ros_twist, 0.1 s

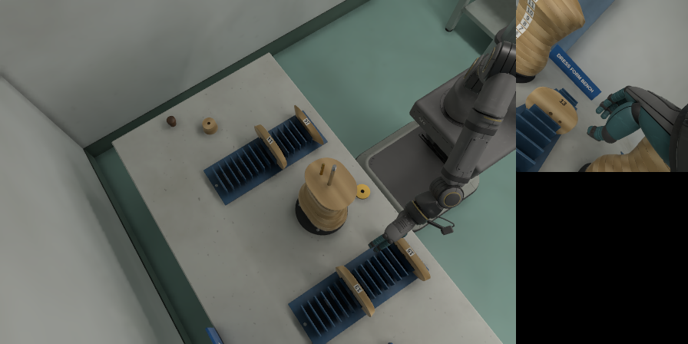R 564 198 199, 42 -1 -91, 91 -1 42, 25, tips 13 21 104, 17 58 105, 3 58 105. Base. Camera 895 234 1302, -15 -33 -93, -84 54 -6

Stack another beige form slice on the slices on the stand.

twist: {linear: {x: 0.144, y: 0.123, z: -0.060}, angular: {x: 0.02, y: 0.68, z: 0.00}}
gripper: {position: 0.025}
thumb: {thumb_x: 0.000, thumb_y: 0.000, thumb_z: 0.000}
index: {index_x: 0.000, index_y: 0.000, index_z: 0.000}
middle: {middle_x: 0.000, middle_y: 0.000, middle_z: 0.000}
cmd_vel: {linear: {x: 0.000, y: 0.000}, angular: {z: 0.00}}
